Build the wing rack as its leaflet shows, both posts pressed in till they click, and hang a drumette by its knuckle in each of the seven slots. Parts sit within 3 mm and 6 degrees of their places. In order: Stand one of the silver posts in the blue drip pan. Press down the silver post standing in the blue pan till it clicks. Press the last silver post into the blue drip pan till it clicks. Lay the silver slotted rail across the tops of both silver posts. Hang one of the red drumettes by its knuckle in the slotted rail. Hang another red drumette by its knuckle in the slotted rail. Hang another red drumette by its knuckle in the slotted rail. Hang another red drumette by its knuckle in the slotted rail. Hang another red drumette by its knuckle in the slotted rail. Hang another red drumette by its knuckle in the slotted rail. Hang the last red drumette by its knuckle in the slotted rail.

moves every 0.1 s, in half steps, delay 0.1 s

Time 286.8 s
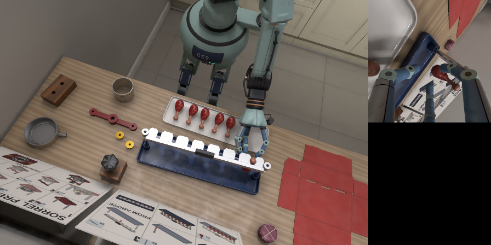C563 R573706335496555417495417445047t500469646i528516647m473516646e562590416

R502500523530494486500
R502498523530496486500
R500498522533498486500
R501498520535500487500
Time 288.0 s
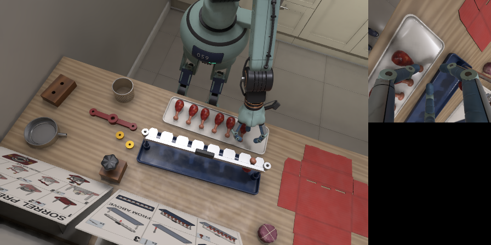C563 R575707351515596478479481404047t500469646i528516647m473516646e555584422

R504502519539506502500
R504502519538504508500
R503502521537504512500
R506502520534502517500
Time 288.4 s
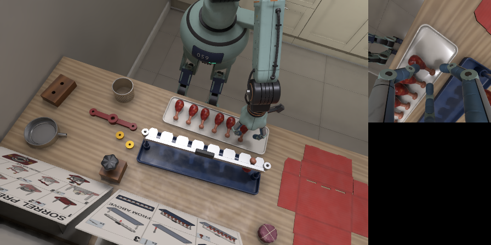C563 R576708356510599505475508404047t500469646i528516647m473516646e557589416

R506502520533500519500
R506504520532500514500
R504504519531502508500
R502502516525502502500
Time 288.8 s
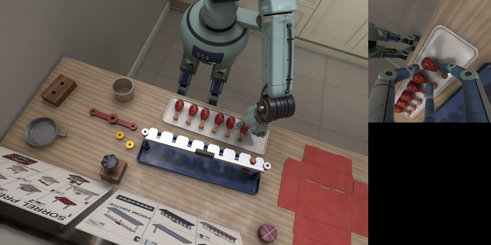C563 R576708361500596529472528408047t500469646i528516647m473516646e561597410

R501502513517502499500
R500500507510502499500
hold
hold
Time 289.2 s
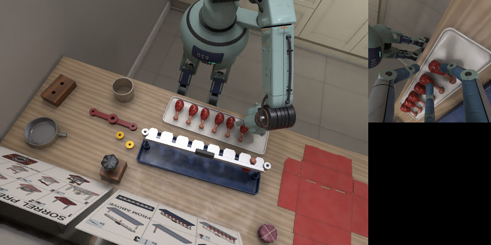C563 R577708364500592540470538413047t500469646i528516647m473516646e561600407

hold
hold
R500516500500498500500
R500532500500496500500
R500540500
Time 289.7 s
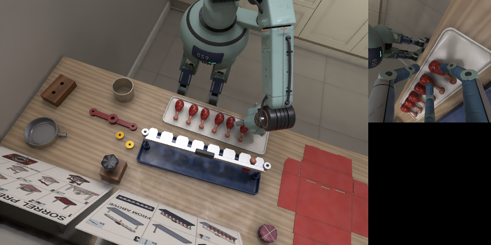C563 R577710364500592540471538412047t500469646i528516647m473516646e561602406

R500538500
R500530500
R500520500
R500510500
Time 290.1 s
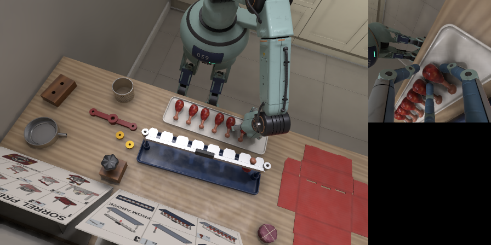C563 R577718364499592540472538412047t500469646i528516647m473516646e562605404

hold
hold
Rt500505500i495498500m505497500
Rt500502500i497498499m504498499
Rt500513496i483490493m517490493
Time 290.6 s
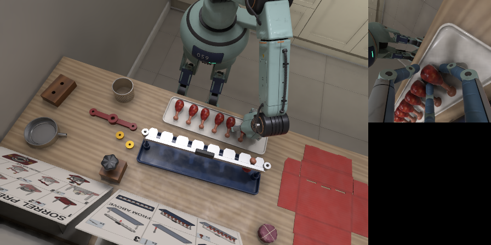C563 R577718364499592540472538412042t500471646i525515646m475515647e562605403

Rt500525489i469482482m530482482
Rt500532482i463479472m536479472
Rt500530483i465481474m535480474
hold
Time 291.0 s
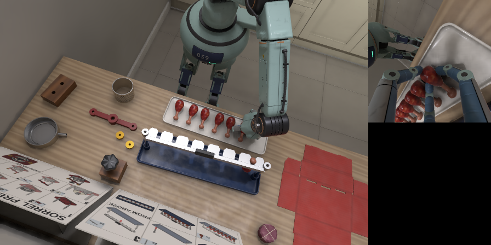C563 R577718364499592540472538412029t500476645i519511644m481511644e562605403

Rt500528484
hold
hold
R500486500494500501500
R500472500490498501500
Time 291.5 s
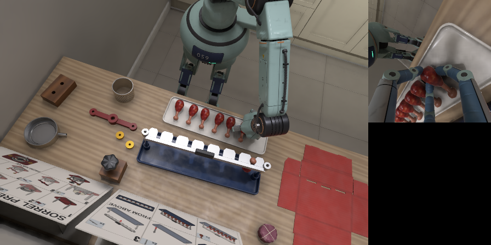C563 R577717364499592539472537411029t500477644i519511644m481511644e562604404

R498460499484498502500
R498458496478498500500
R494468491473498494500
R490484486472498489500
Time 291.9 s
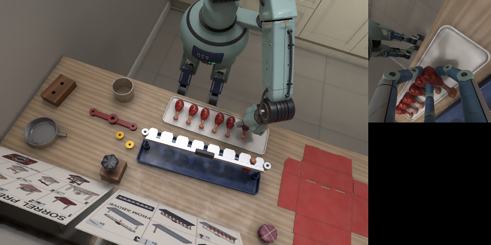C563 R576710363500597524473523406029t500477644i519511644m481511644e560594412

R488492482468498484500
R486496481466498483500
R488496482465496487500
R489496483464496493500
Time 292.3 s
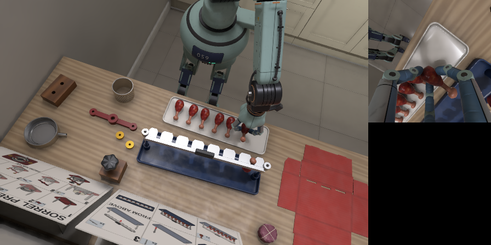C563 R574709358511599499477502403029t500477644i519511644m481511644e555586419

R489496483462494497500
R488496482461494498500
R487496484460494503500
R489496483461494505500
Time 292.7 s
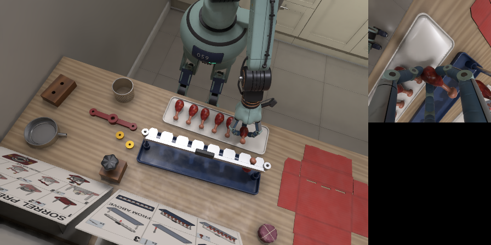C563 R571708353512595471481474405029t500477644i519511644m481511644e553581425

R492498483462494506500
R490498482464496508500
R489498483463498509500
R489498483464498512500
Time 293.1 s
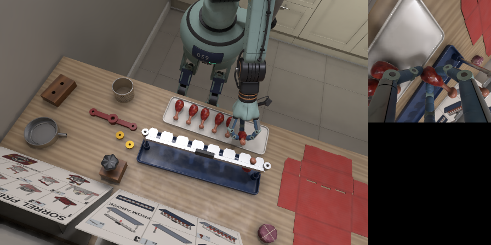C563 R569707349509584446487448416029t500477644i519511644m481511644e554581427

R488500482465498513500
R490500482466500511500
R490500482466502511500
R490498482467502514500
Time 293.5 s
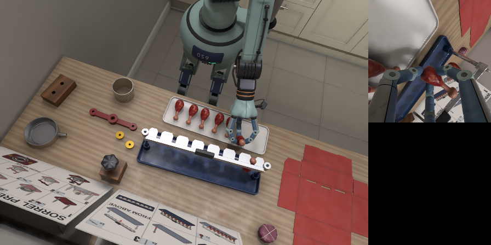C563 R567706344502568427493427432029t500477644i519511644m481511644e556584422

R490498482469504515500
R491500480469508515500
R491500480469510515500
R491498480469510515500
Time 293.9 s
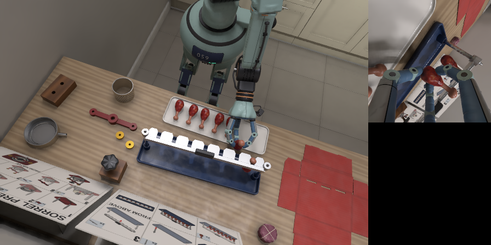C563 R564705339491549413499413451029t500477644i519511644m481511644e560591415

R490498482468508513500
R490500482467504510500
R491500485474500507500
R493500488481498504500
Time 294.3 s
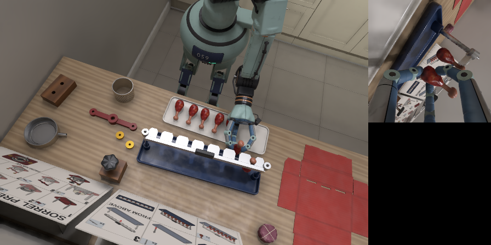C563 R562705335485528405504404471029t500477644i519511644m481511644e563601406

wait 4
Rm534481475
hold
hold
R499500494
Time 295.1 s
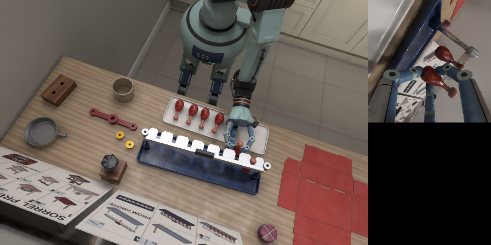C563 R562704335486524404505403475029t500477644i519511644m481511644e563604405

R498500489504500498500
R495500482505500496500
R492500476505500496500
R491502473505500496500
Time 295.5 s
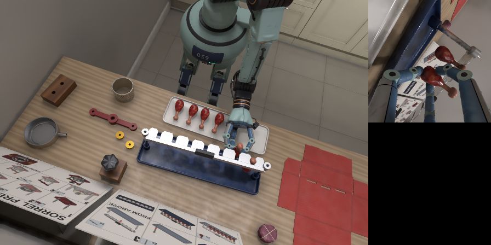C563 R561704332486527405503404473029t500477644i519511644m481511644e561603405

R492502471503500499500
R493502474
R494504477
R497504486
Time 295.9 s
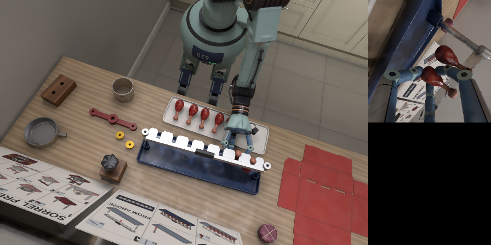C563 R559705326486528405503404471029t500477644i519511644m481511644e560604404

R499506494t500522489i472486482m527485483
Rt500508497i490495496m510494496
Rt500499500i501500500m499500500
Rt500496500i502501500m498501500
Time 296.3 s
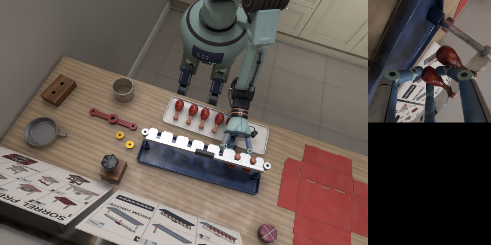C563 R559706324486528405503404471030t500476645i520512645m480512644e560604404

Rt500495500i503501500m497501500
Rt500492501i507503501m493503501
Ri508504502m492504502
hold
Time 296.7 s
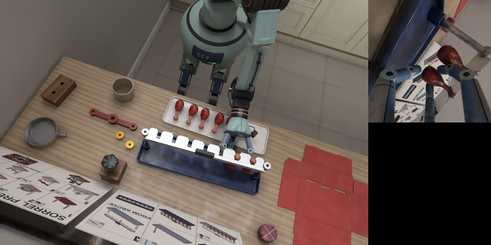C563 R559706324486528405503404471040t500471645i524513645m477514645e560604404

Rt500498501i503502501m497502501
hold
hold
R501500513503500499500
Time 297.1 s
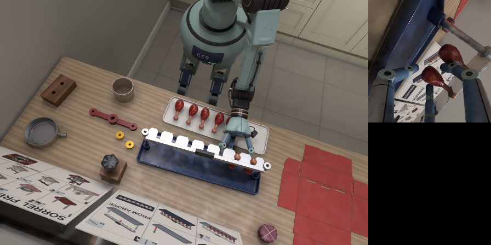C563 R559706324486528405503404471051t500466646i529516646m471517646e560604404

R504498527508500498500
R505496539514502497500
R507498545519502496500i499500500
R505498537525498495500t500507498i491495497m509495497
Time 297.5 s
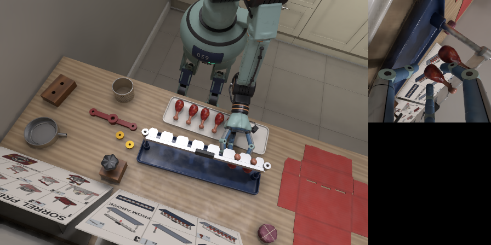C563 R560706331486536408501407464051t500466646i529517647m471517646e560598409

R503498528529494492500t500502500i498499500m502499500
R501498524531492489500t500510497i488493496m512493496
R501500524530492486500t500498501i503502501m497501501
R501500524531492485500
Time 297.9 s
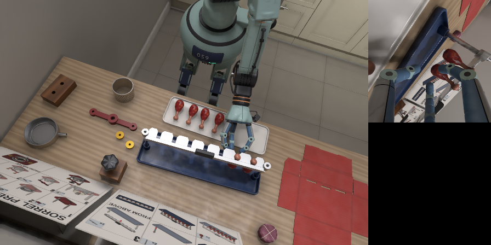C563 R561706338493555417497416445035t500473645i522512644m478513644e556589417

R502500523532494487500
R502498523534498489500m497502501
R502498523534498489500
R502498523534500489500
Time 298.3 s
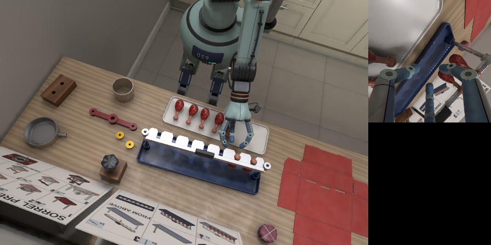C563 R561707343502573432492432427047t500468646i527516646m473516646e552582424

R500500522534502491500
R503500521534502491500
R505500522536500492500
R503500521536502492500
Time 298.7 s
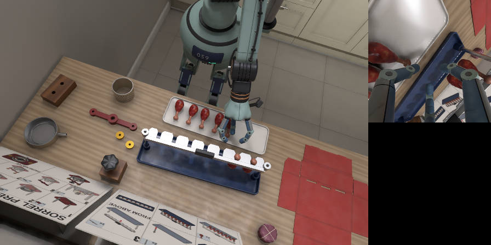C563 R562707349507588453488454412047t500468646i527516646m473516646e551580427

R501500520537504495500
R502502523538506496500
R502502523537506498500
R503502521536504500500
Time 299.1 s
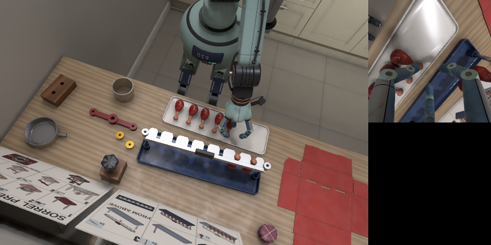C563 R562707355509597478483480404047t500468646i527516646m473516646e551582425

R505502522537504502500
R503502521536504507500
R503500521537504510500
R505502522535502513500
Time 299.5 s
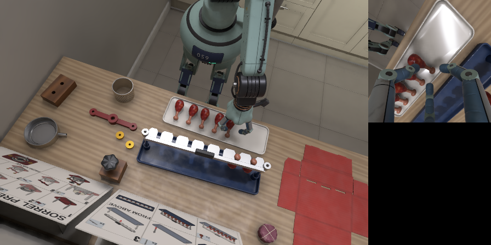C563 R563707360506600501481502402047t500468646i527516646m473516646e552585421

R505504522533500515500
R505502522533500512500
R504502519531502508500
R504502517525502502500
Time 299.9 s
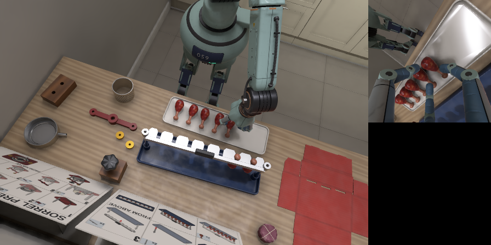C563 R563708366496596529478528407047t500468646i527516646m473516646e555593412

R501502513518500498500
R500502507510500499500
hold
hold
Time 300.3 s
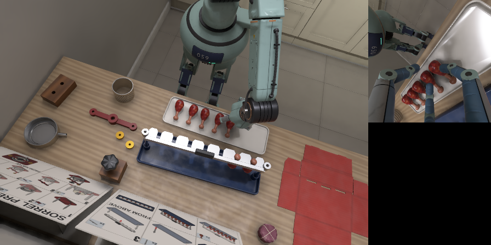C563 R564708368497592540477538410047t500468646i527516646m473516646e555596410

hold
hold
R497516501500498500500
R497532501500496500500
R499540502500496500500
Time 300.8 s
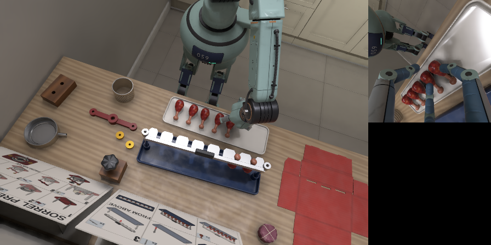C563 R563710369496592540478538410047t500468646i527516646m473516646e556598408

R500538500
R500530500
R500518500
R500510500
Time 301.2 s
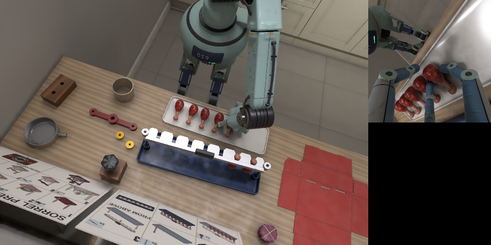C563 R563717368495592540479538410047t500468646i527516646m473516646e556601406

hold
hold
Rt500506500i496498501m504497500
Rt500503499i497499499m503498499
Rt500514495i483491493m517490493
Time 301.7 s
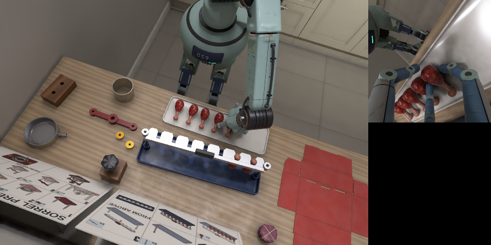C563 R563718368495592540479538410043t500471646i526515646m474515646e556601406

Rt500525488i469482482m531482482
Rt500531483i463479473m537479473
hold
Ri466481475m534481475
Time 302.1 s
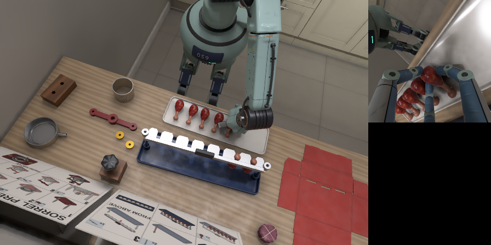C563 R563718368495592540479538410029t500477644i519511644m480511644e556601406

hold
hold
R499486502496500499500
R499472502490498501500
R498462499483498501500
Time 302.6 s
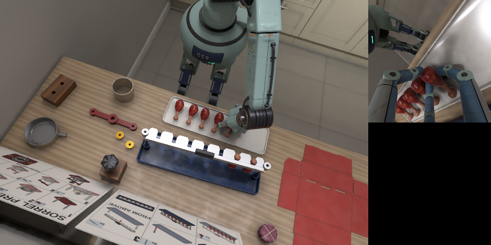C563 R563716368495593538479536409028t500478644i519511644m481511644e556598408

R498458496478498500500
R494468491474500495500
R491484485470500490500
R489494481468498486500
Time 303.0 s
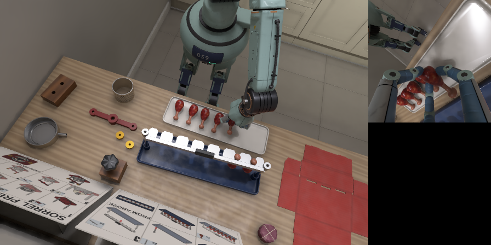C563 R562709367497598521481520404028t500478644i519511644m481511644e554588417

R489496481467498485500
R488496482466498490500
R488496482466496494500
R489496481463496498500
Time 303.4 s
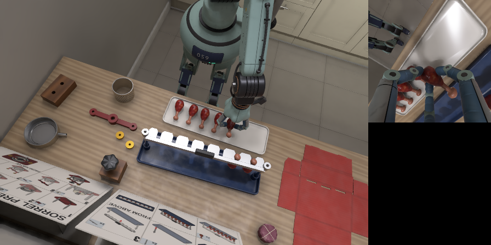C563 R560709362506600496484497401028t500478644i519511644m481511644e550583424

R490496482462496499500
R490496482463494502500
R490496482465496503500
R489496481463496505500
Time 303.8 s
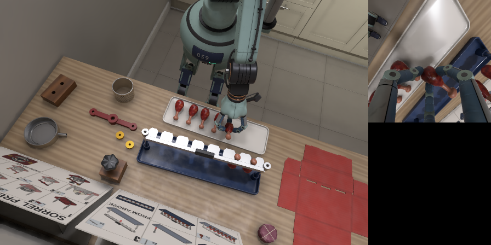C563 R558708357506595469487470405028t500478644i519511644m481511644e549579429

R489498481464496508500
R490498482464498508500
R490498482464498508500
R490500482466498509500
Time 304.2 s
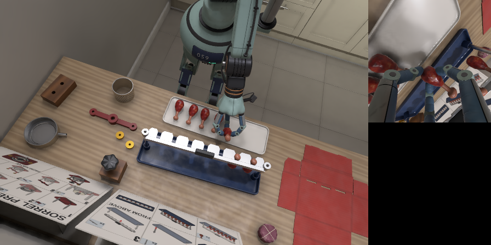C563 R556707352503583445492445417028t500478644i519511644m481511644e549579428

R489500481466500509500
R489498481466502509500
R491498480466502511500
R491500480468504513500
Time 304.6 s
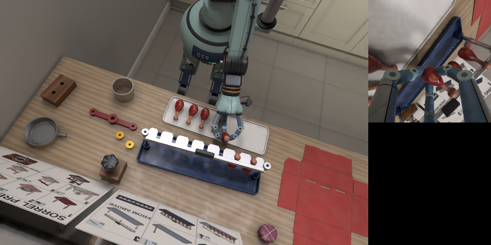C563 R553706347498567426496426433028t500478644i519511644m481511644e550584422

R490500479468506513500
R490498479466508511500
R491498480466508511500
R491500480466506511500
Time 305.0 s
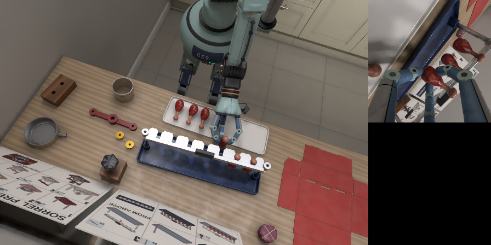C563 R551705342489547412500412453028t500478644i519511644m481511644e553593413

R491500480468502508500
R492500483473500504500
R493500488482500502500
R498500496490500501500
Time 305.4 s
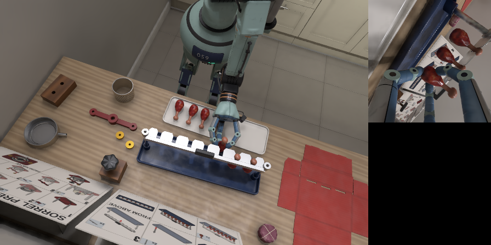C563 R549705338486529405504405471028t500478644i519511644m481511644e553601406

hold
R500500500
R500500500499500502500
hold
